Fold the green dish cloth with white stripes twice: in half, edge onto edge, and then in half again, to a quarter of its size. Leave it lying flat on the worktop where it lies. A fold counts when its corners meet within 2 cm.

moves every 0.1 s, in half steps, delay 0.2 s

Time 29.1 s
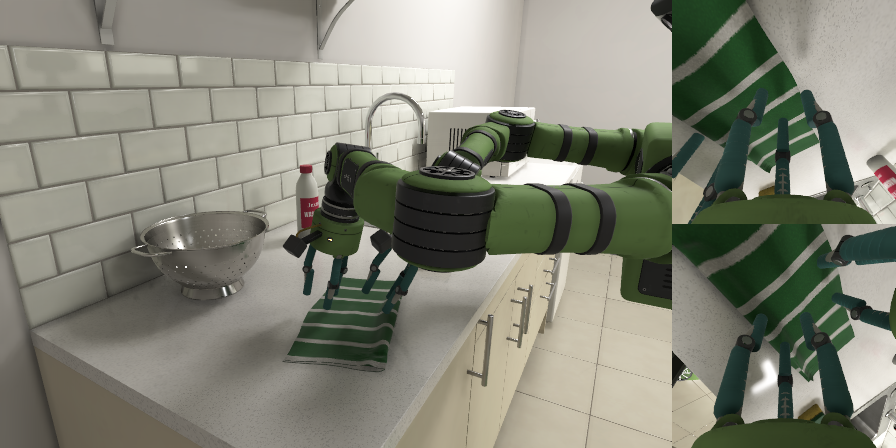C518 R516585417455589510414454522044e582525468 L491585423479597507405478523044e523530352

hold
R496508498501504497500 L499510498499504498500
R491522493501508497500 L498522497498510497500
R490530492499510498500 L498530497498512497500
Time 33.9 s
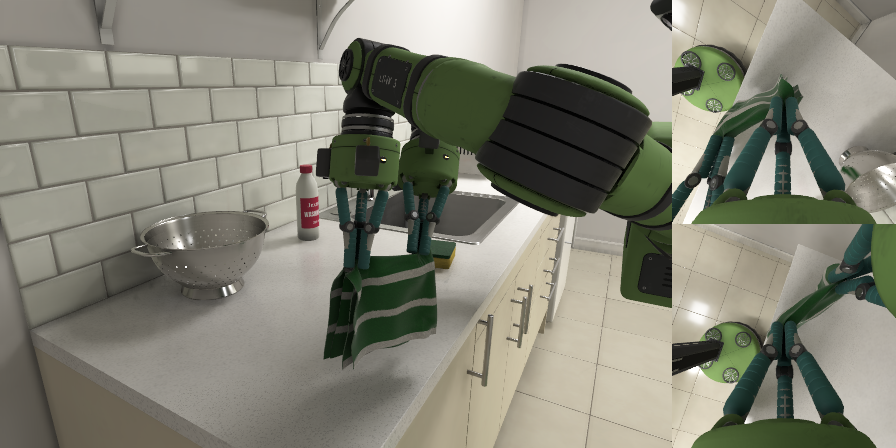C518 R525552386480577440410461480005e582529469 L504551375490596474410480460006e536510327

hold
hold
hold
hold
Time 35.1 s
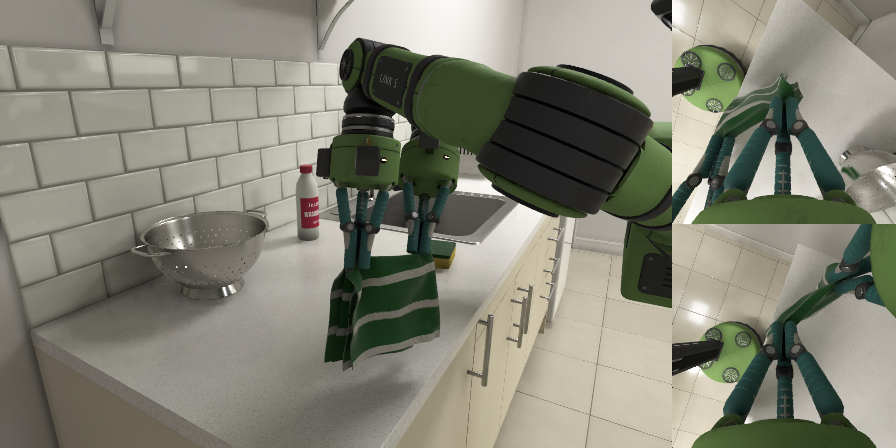C518 R525552386480577440410461480005e582529469 L504551375490596474410480460006e536510327

hold
hold
hold
hold
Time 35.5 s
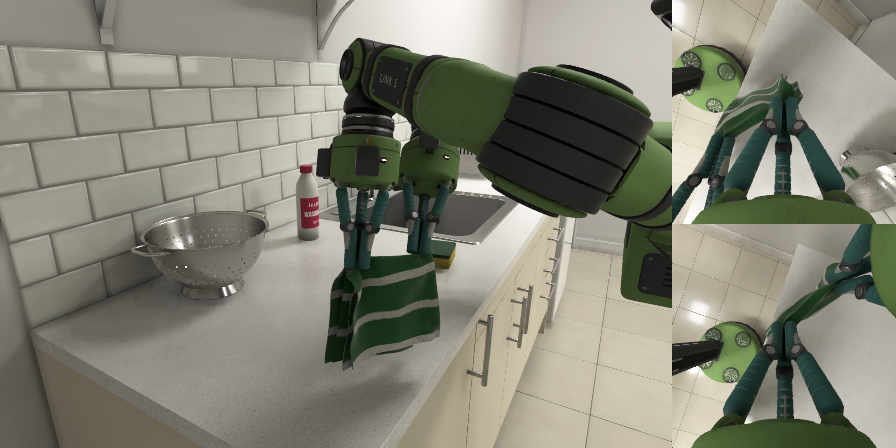C518 R525552386480577440410461480005e582529469 L504551375490596474410480460006e536510327

hold
hold
hold
hold
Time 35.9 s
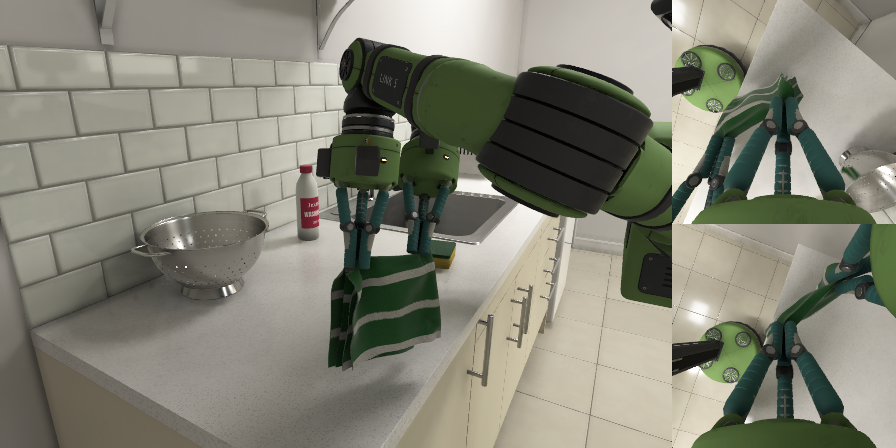C518 R525552386480577440410461480005e582529469 L504551375490596474410480460006e536510327

hold
hold
hold
hold
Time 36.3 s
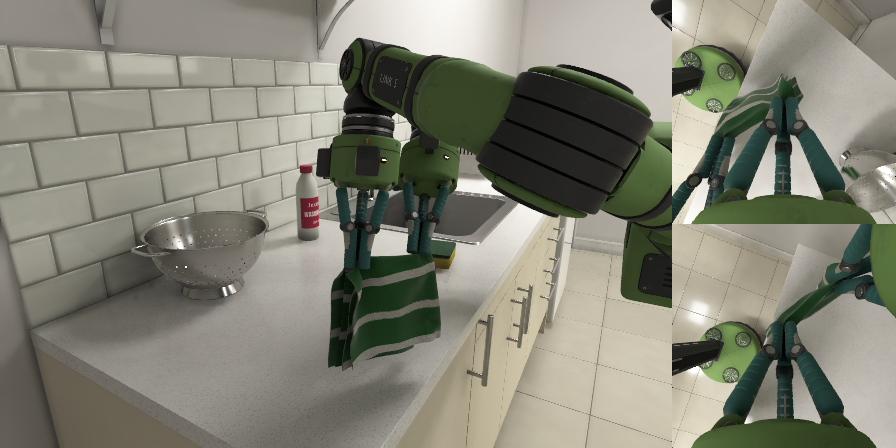C518 R525552386480577440410461480005e582529469 L504551375490596474410480460006e536510327

hold
hold
hold
hold
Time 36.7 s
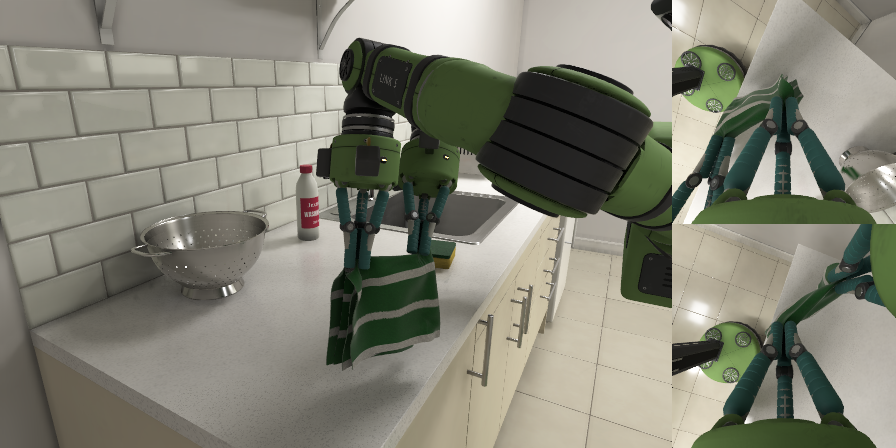C518 R525552386480577440410461480005e582529469 L504551375490596474410480460006e536510327

R481512539506502503500 L479512540501498502500
R461526579513502506500 L461526579504498502500
R447538610519502509500 L446540609506500503500
R444546614523500512500 L444548614509500504500
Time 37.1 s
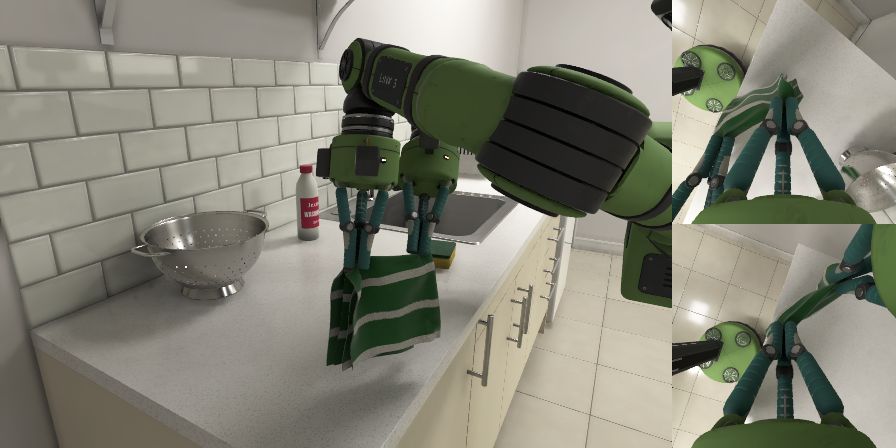C518 R523553389478578442410460480005e582529472 L502552378490596475411480460006e534509332

R449554602529500513500 L448556605511500507500
R455562589532500516500 L454564592512500509500e474512571
R461570579532500516500 L459570580514500508500e478518562
R465574574530500515500 L460576574513500506500e481524555
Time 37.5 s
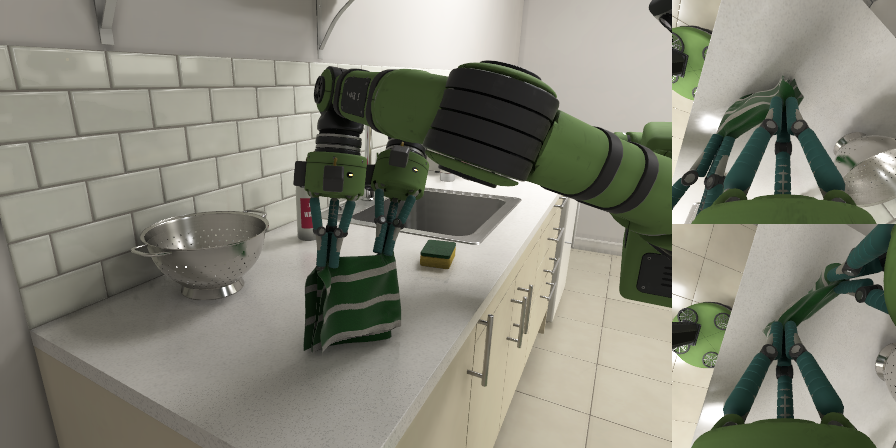C518 R513562410473584454413458474005e584530477 L492561398488597480411480458006e528510348

R466576569526500513500 L464578570510500506500
R469574562520500511500 L468578563508500505500
R472572558519500509500 L470576559508500505500
R474568555517500509500 L471572557508500505500
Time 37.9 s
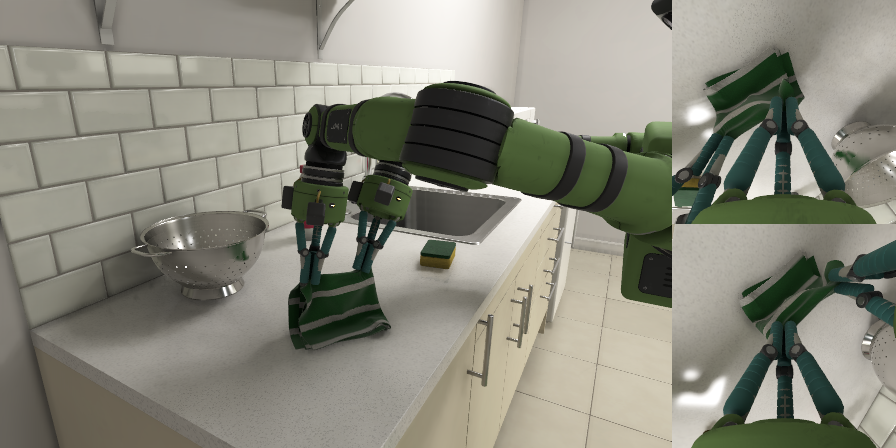C518 R506575423465589470417455466005e584534479 L485575412485598486412480457006e525515358

R478556545513500506500 L476556546
R482540536508500505500 L482540536504500502500
R486528527506500503500 L484528528
R488522523 L488522523504502502500
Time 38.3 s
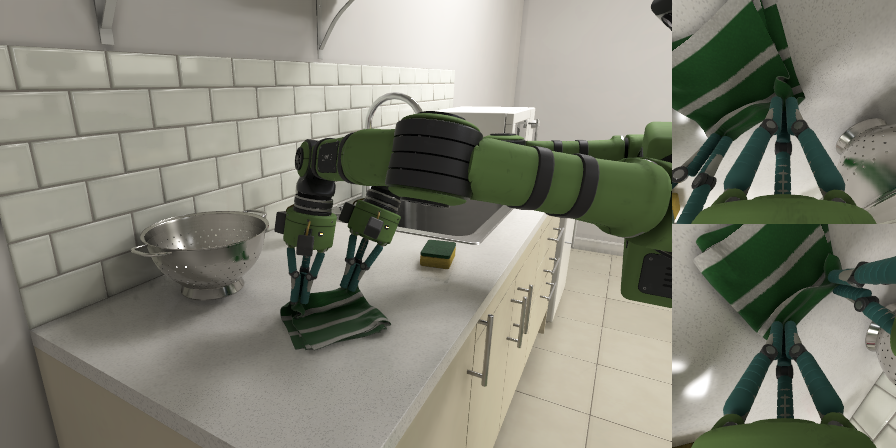C518 R501588433460589478420455461005e585538480 L480588422483598490412480456006e523521367

R493514516 L492514514
L497508506
hold
hold
